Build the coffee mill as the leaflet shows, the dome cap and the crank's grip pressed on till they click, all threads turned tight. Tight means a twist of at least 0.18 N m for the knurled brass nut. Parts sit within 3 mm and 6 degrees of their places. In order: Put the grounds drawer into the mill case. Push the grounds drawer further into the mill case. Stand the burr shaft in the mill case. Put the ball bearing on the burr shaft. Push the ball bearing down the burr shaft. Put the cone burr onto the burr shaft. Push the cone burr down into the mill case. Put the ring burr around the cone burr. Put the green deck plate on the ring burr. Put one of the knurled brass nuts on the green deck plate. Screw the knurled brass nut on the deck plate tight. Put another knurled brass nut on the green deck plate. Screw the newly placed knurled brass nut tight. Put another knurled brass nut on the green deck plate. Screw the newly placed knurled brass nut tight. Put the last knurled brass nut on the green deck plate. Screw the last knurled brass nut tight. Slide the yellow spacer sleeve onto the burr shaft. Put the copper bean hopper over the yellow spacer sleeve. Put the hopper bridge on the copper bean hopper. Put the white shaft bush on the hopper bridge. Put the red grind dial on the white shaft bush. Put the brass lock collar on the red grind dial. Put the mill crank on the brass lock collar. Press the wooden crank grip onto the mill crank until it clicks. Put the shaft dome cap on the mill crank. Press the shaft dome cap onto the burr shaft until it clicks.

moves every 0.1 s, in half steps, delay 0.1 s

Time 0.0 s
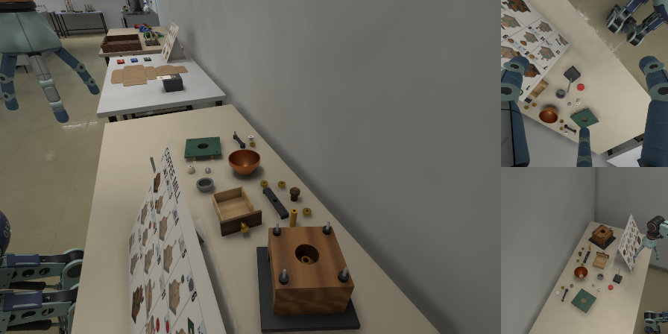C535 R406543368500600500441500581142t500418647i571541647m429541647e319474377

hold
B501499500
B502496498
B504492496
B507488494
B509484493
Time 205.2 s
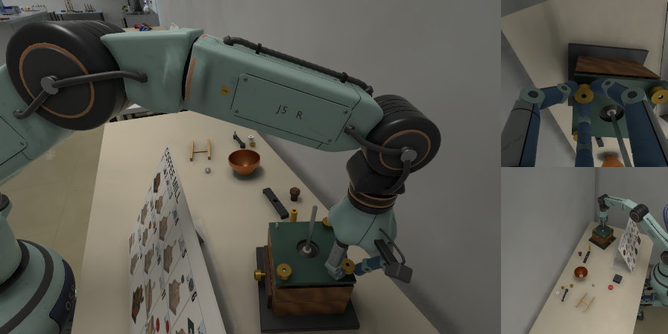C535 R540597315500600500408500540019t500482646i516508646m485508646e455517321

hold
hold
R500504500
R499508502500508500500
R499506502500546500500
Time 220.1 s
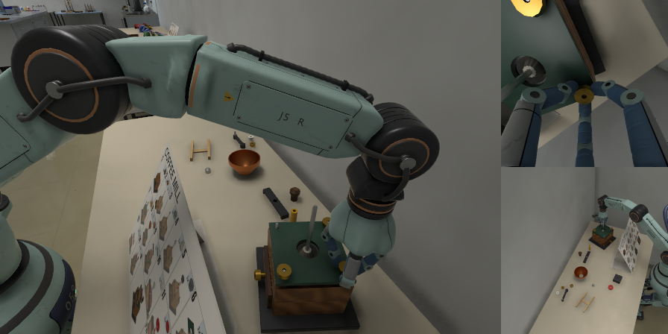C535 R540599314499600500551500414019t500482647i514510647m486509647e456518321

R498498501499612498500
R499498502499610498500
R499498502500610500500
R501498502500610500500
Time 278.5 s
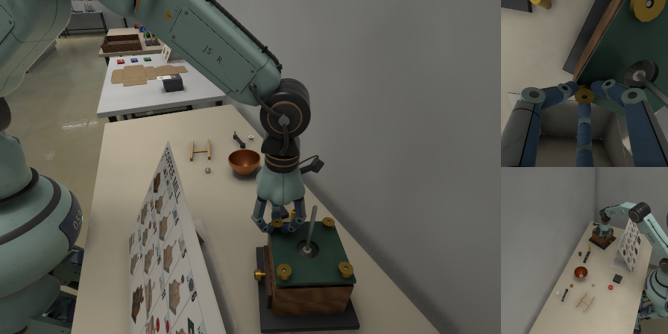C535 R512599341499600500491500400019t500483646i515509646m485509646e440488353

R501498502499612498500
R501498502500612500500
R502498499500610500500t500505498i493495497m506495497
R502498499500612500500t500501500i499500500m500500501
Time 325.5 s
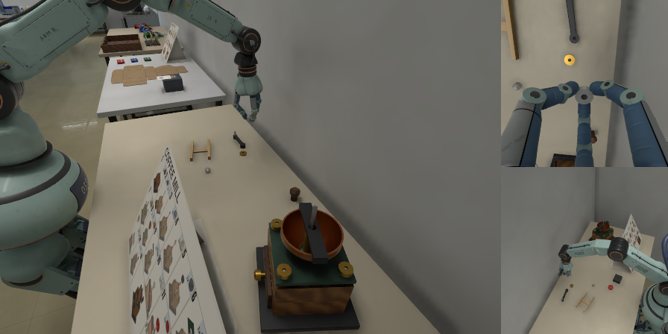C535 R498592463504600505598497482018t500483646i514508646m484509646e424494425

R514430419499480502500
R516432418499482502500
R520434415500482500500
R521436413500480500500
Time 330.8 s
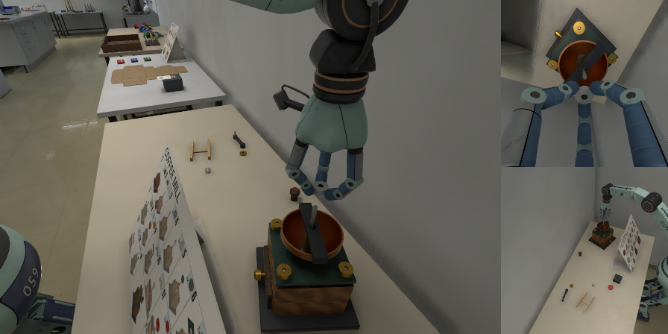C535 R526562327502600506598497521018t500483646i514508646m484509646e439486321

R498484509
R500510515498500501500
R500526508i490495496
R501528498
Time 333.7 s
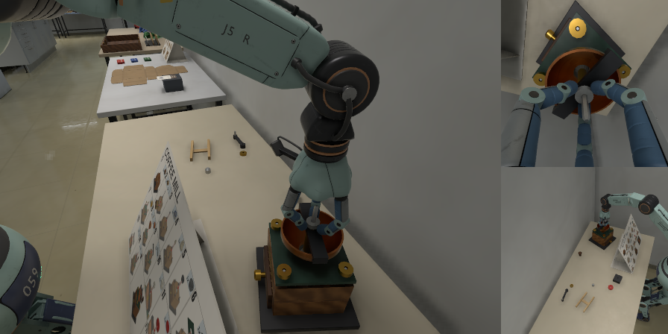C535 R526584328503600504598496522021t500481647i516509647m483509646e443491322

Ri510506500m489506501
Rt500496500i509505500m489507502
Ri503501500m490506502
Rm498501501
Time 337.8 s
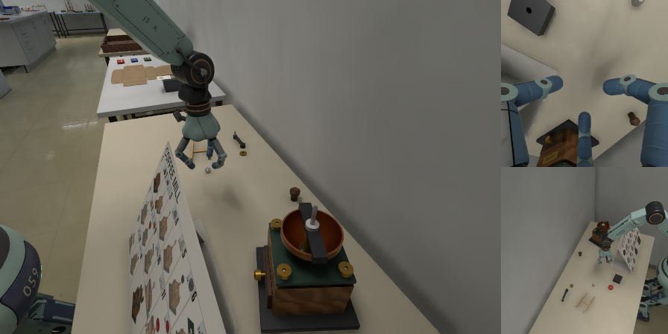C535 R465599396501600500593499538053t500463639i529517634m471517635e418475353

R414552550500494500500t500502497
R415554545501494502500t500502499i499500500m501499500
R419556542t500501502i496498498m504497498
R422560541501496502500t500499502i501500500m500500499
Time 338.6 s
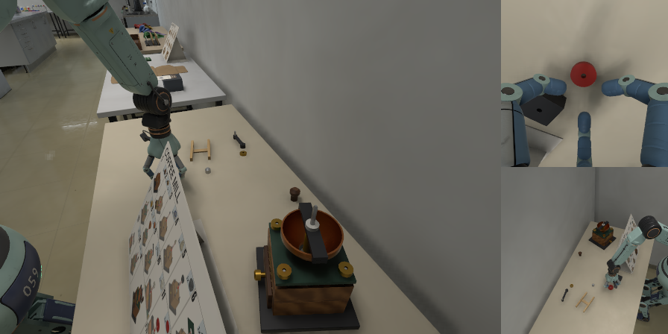C535 R433623413500600499590500544048t500467634i528516634m472516633e411485373

R494520502501500502500
hold
hold
hold
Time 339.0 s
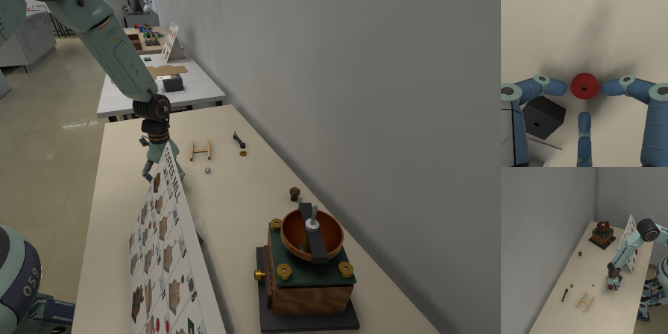C535 R431627414499600499590501544049t500468634i528516634m472516634e412489376

R502518499
R504536501502500499500
R502538501
R500526500t500504499i496498499m504498499
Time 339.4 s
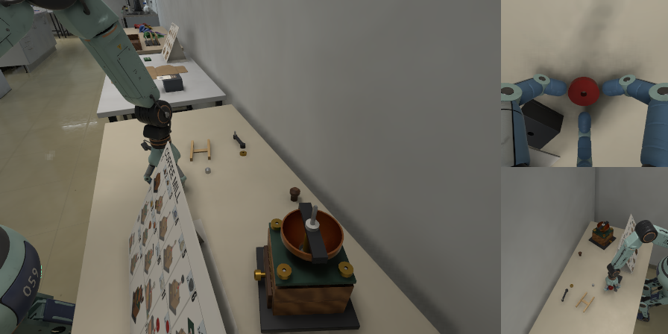C535 R432632414500600500590501544049t500468634i528516634m472516634e413491378

R500516500
Rm503498499
R499506498i496497500m504497500
Rt500501500i496498500m504497500
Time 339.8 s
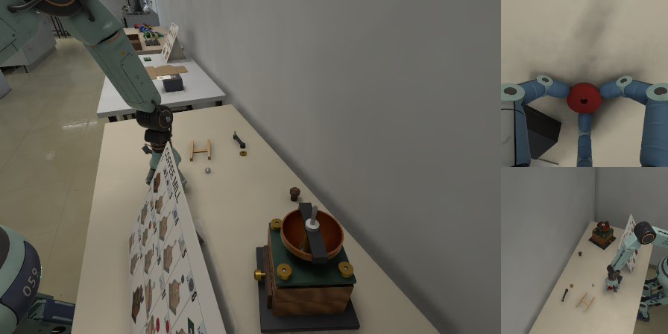C535 R432634414500600500590500544041t500471632i525514632m476514632e414494379

R499504498t500506500i496498500m504498500
Rt500503500i499500500m501500500
Rt500504498i495497497m505497497
Rt500506497i491495495m508495495
R502500499m509494495
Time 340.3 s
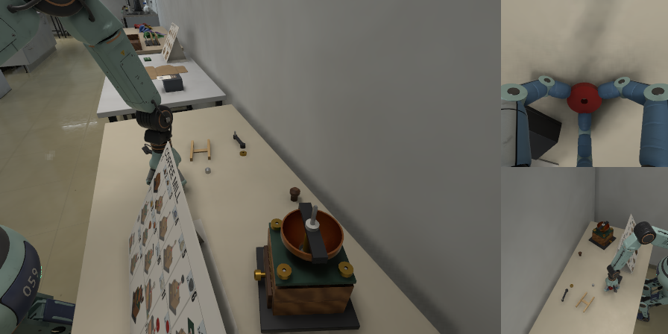C535 R432634414500600500590500544037t500473632i523513632m478513632e414494379

R504480499m508495496
R510458497
R528438488t500506497
R550426477
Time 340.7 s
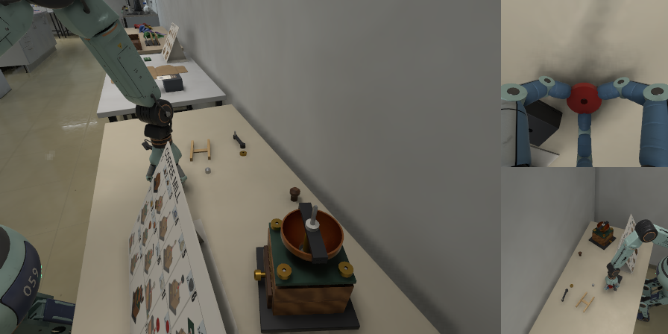C535 R433628413500600500590500544036t500473632i522513632m478513631e413491377

R565426467
R569430459
R570432453498498501500
R569436451
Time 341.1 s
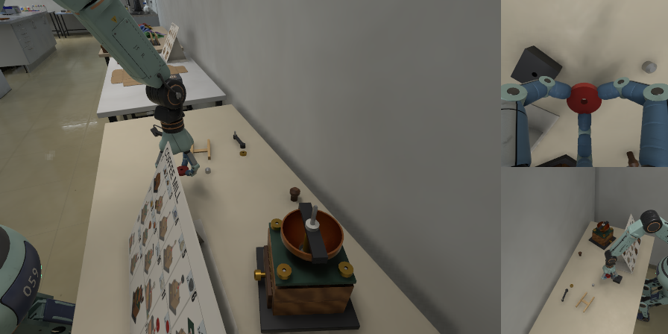C535 R447613406499600500590500544036t500474632i522513632m478513631e415481366

R568438449
R567440445
R567440443
R566440441
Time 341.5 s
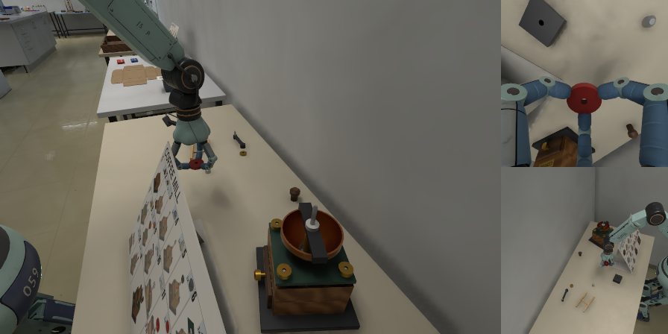C535 R462599394499600500589501545036t500474632i522513632m478513631e416475355

R564442440
R566444439500498500500
R565446437
R565446435
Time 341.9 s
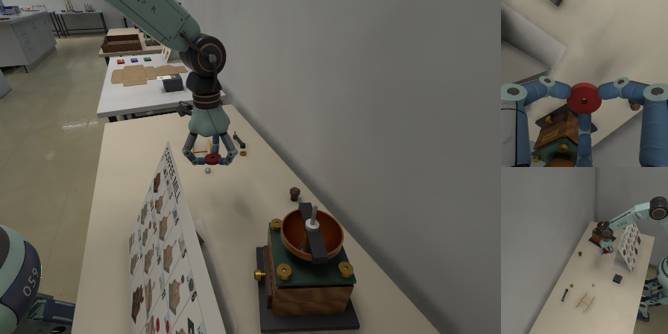C535 R477586381499600500589501546036t500474632i522513632m478513631e417471346

R565446435498500499500
R564448434
R565450431
R563454432500498500500
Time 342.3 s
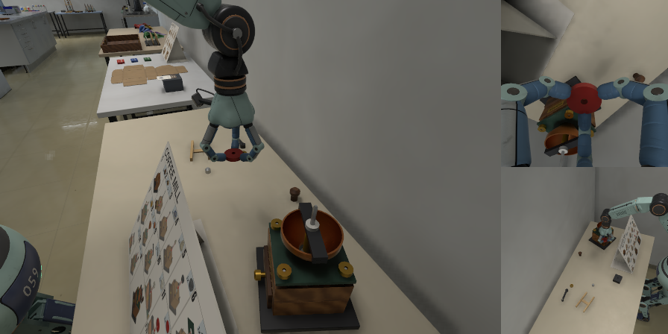C535 R491575366499600500589501546036t500474632i522513632m478513631e420470339

R565454431
R565456429
R566460427
R568466424
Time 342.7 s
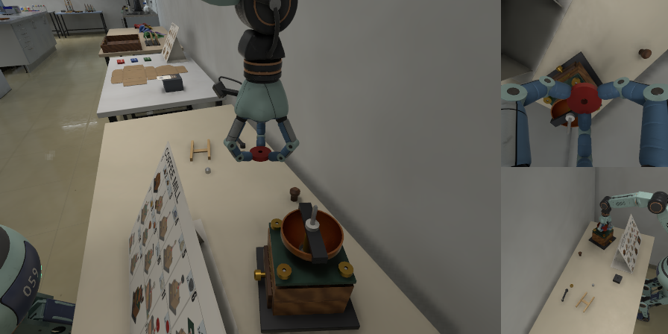C535 R505565351499600500588501547036t500474632i522513632m478513631e425473333

R569472424
R568480426
R562496432
R554514441498498499500
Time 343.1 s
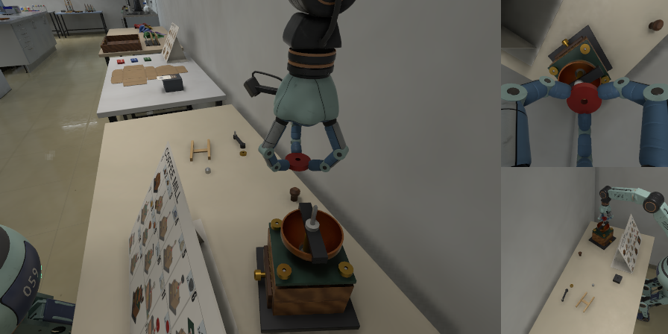C535 R520559334499600500588501547036t500474632i522513632m478513631e434481326

R535524463
R517526480
R507518494
hold
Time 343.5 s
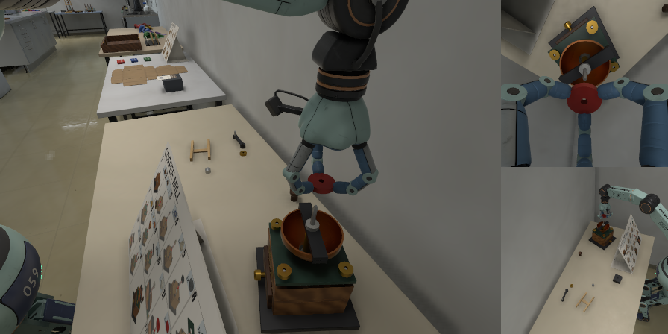C535 R527563327499600500588501547036t500474632i522513632m478513631e441489323

hold
hold
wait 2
R499500502
hold
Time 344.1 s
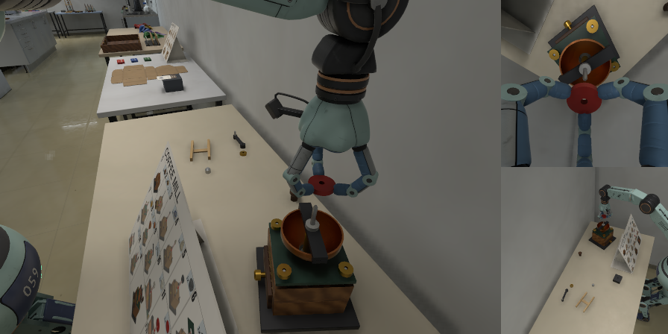C535 R527564327499600499588501547036t500474632i522513632m478513631e441489323

hold
hold
R500516500
R499532502
R499540502502500501500
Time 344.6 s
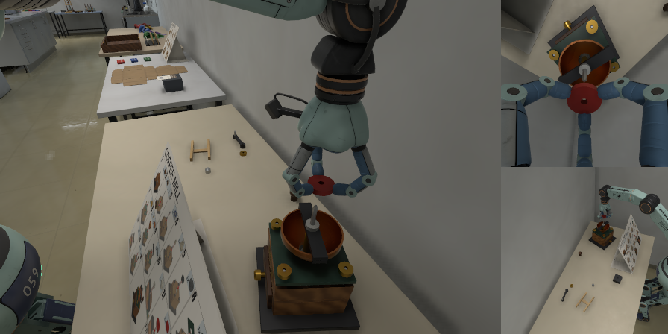C535 R527565327499600499588501547036t500474632i522513632m478513631e441489323

R498538501
R500532500
R500524500
R500518500
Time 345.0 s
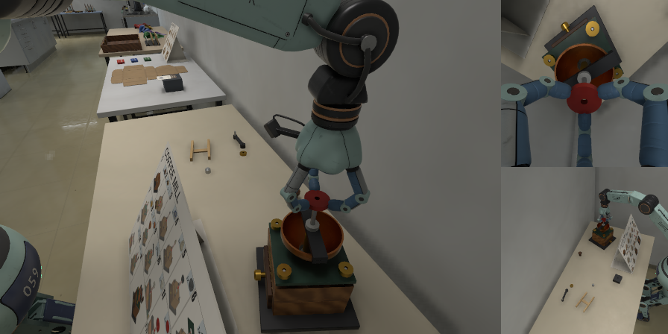C535 R526573328499600500588501547036t500474632i522513632m478513631e442491323

R500514500
hold
hold
hold
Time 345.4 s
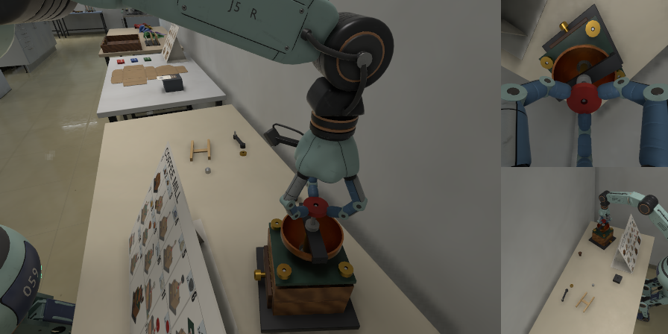C535 R526577328499600500588501547036t500474632i522513632m478513631e443492323

hold
R500516500
R500532500
R500536500
R500528500
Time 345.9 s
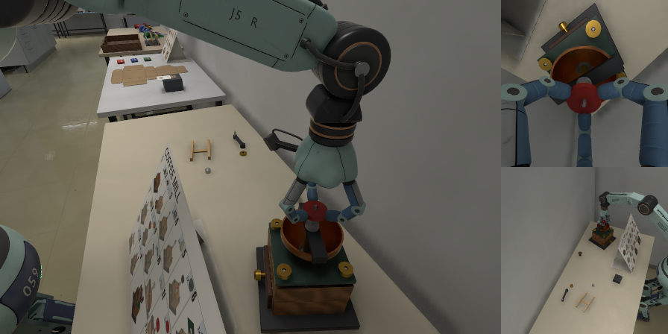C535 R526580328499600500588501547036t500474632i522513632m478513631e444493323

R498520501
R500514500t500505498i494497498m506497498
R500508500t500502499i498499499m502499499
R500504500t500499500i501500500m499500500
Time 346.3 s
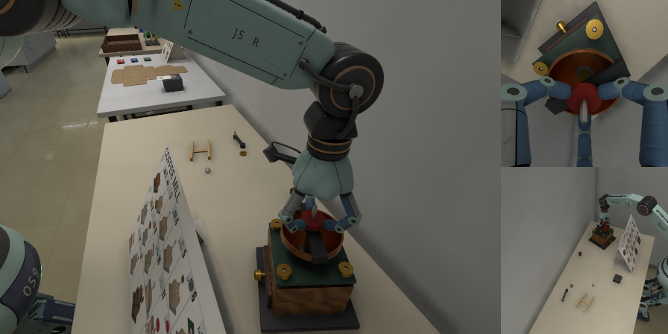C535 R526585328499600500588501547036t500474632i522513632m478513632e444494323

Rt500497500i503501500m497501500
Rt500495500i504502500m496502500
Rt500495501i505503501m495503501
Ri503502501
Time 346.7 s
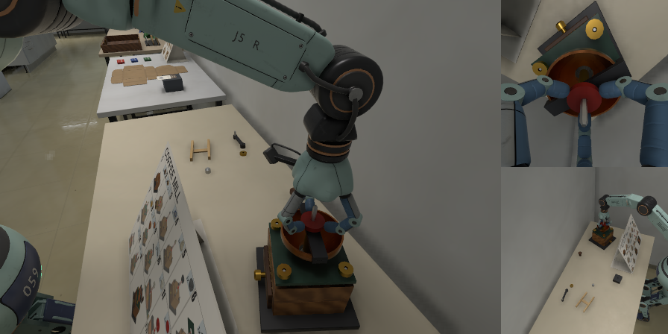C535 R526585328499600500588501547042t500470632i525514632m475514632e445494323

R500496500m498501501
R500480500500502500500
R501460502500506500500
R501440516500508500500
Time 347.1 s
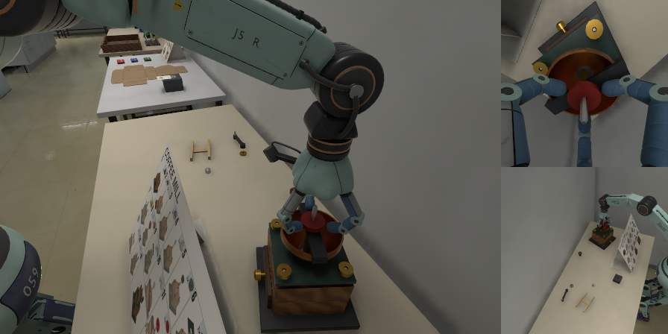C535 R526584328499600500588501547049t500467633i528516633m472516633e444494323

R500430535500512500500t500504500i497498500m503498500
R492448565500516500500t500503499i497498499m503498499
R481476587500518500500t500503499
R472500598500520500500i498499498m503498498
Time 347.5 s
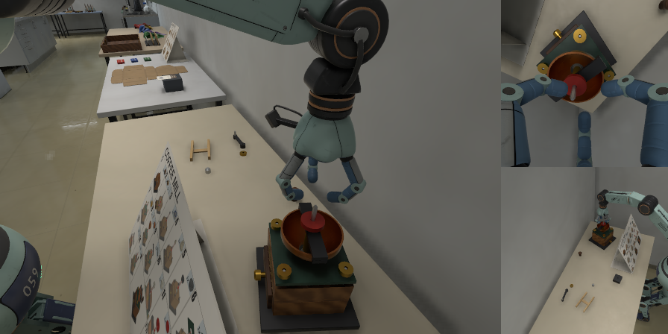C535 R526571336499600500592501539044t500470633i526515633m474515633e442490327

R468518599501522502500t500501500i499500500m501500500
R466530597500524500500t500499500i497499499m503499499
R464538592500524500500t500501500i500500501m500500501
R462544592500524500500
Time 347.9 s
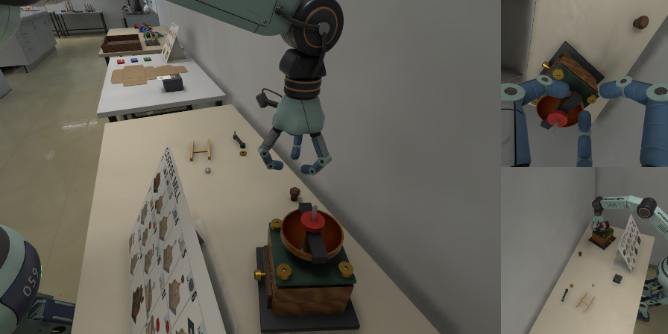C535 R519574357499600500597501523041t500471632i524514632m476514632e438489336

R463548588500526500500t500501500
R463554588500526500500
R464558585502524499500
R465560581502524499500
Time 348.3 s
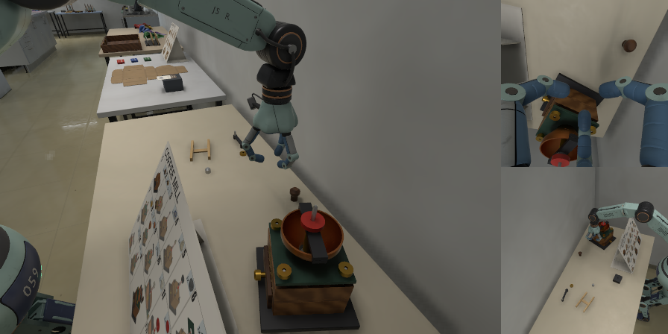C535 R511584377499600499600501504040t500472632i524514632m476514633e436491346

R463564580500524500500
R465568575500520500500
R468570570502518499500
R474570560502516499500
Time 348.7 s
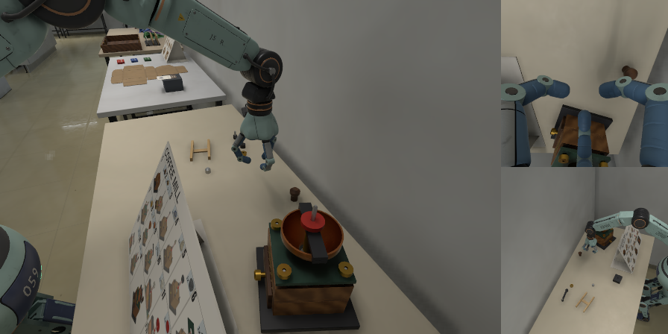C535 R503599394499600499599501486040t500472632i524514632m476514633e436497356

R480566547502512499500
R488554531500508500500
R494538514500504500500
R497518503
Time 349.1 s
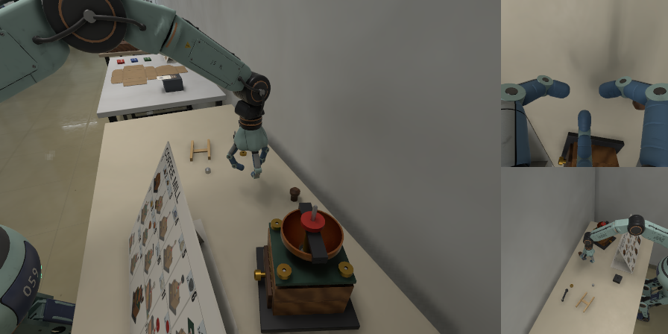C535 R498613404499600499597501477040t500472632i524514632m476514633e437506363

R498506501
R500500500
hold
hold
hold
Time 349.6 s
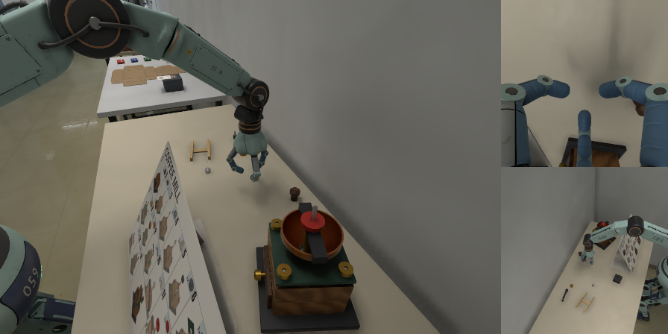C535 R498615405499600499597501476040t500472632i524514632m476514633e437507363

B501502500
B502506500
B505512500
B507519500
B509524500
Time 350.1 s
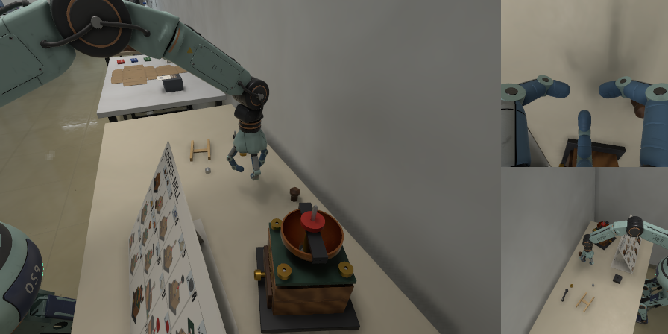C535 R498615407499600500597501477040t500472632i524514632m476514633e437507366

B511529500
B512532500
B513534500
B513534500
